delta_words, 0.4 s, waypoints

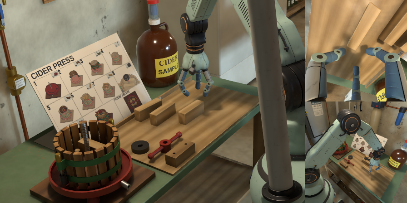R 92 779 1561, -1 100 0, -75 0 66, 56, tips 0 -36 147, 31 18 147, -31 18 146. Base. Camera 865, -4 46 89, 100 8 0

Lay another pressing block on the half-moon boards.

R left 29 near 53 ccw 1 open 1t500500500i500500500m500500500 B500500500
